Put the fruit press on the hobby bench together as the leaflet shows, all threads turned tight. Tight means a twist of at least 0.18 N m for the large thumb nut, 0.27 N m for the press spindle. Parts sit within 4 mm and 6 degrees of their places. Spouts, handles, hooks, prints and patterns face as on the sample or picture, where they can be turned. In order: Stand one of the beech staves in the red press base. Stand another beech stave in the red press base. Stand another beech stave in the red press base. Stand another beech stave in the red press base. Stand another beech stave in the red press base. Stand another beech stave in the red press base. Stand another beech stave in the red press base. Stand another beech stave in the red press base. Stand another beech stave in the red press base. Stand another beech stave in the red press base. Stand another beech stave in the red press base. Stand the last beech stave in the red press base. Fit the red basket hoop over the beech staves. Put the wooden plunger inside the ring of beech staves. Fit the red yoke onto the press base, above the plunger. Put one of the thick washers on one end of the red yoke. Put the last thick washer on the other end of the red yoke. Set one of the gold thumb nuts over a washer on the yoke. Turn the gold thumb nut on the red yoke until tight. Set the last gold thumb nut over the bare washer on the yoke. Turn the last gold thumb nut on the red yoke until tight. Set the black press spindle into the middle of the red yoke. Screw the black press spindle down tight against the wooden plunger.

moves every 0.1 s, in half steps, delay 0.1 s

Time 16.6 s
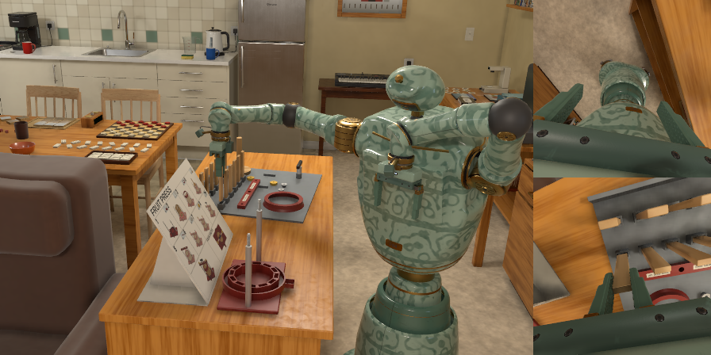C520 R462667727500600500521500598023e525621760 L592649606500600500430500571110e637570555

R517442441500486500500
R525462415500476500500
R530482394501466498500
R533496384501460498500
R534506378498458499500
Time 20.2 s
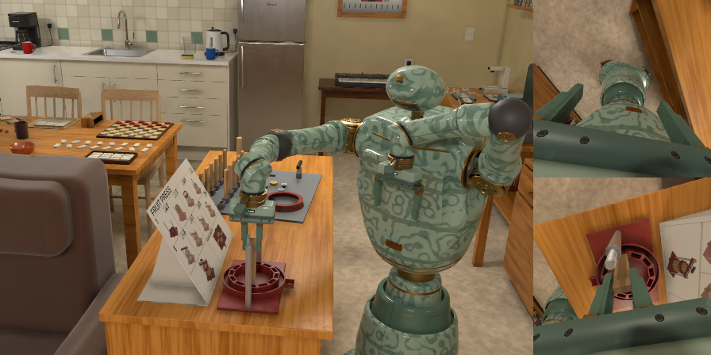C520 R493667578500600500401500510023e510616647 L592649606500600500430500571110e637570555

R501510506
R499510504
R500510503
R502510501
R503510500
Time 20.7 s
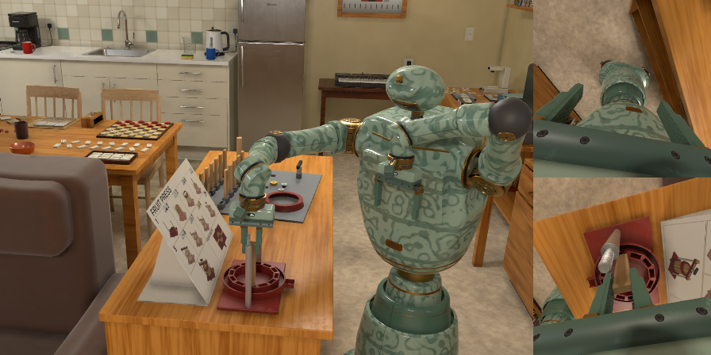C520 R493670579500600500400500510023e509618649 L592649606500600500430500571110e637570555

R502512501
R502512501
R500510500
R500510500
R502510501
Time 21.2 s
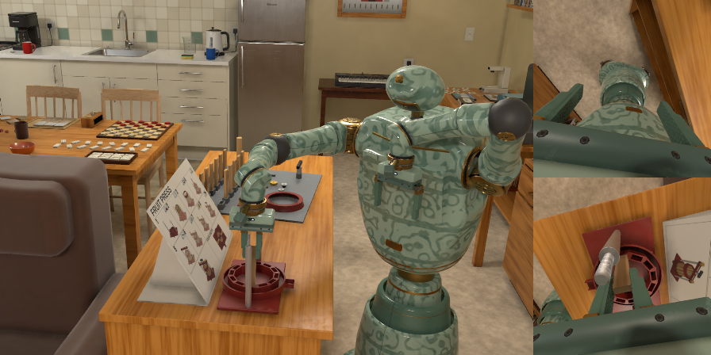C520 R493673578500600500400500510023e509619649 L592649606500600500430500571110e637570555

R502510501
R502510501
R500510500
R500510500
R502510501
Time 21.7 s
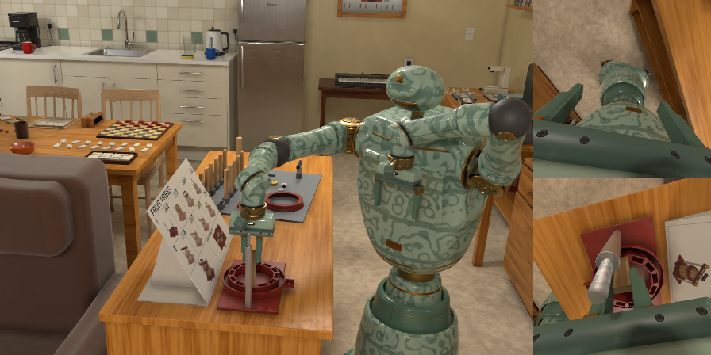C520 R493676578500600500400500510023e509621649 L592649606500600500430500571110e637570555

R502512501
hold
R500500500
hold
hold
